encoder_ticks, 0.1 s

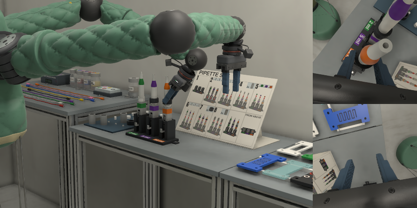R joints 123 70 -122 101 -80 87 -66, 731 -547 273, 0 0 -100, -100 -7 0, 46. L joints 108 -10 -124 68 123 -99 0, 762 -183 177, -25 52 -82, 90 43 0, 37. Torso joints 706. Camera -619 -1731 591, 64 74 -20, 76 -65 0
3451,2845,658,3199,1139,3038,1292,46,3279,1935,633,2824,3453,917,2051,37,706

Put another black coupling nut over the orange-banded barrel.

3451,2845,658,3200,1139,3037,1293,46,3302,1931,629,2885,3356,955,1902,1,707
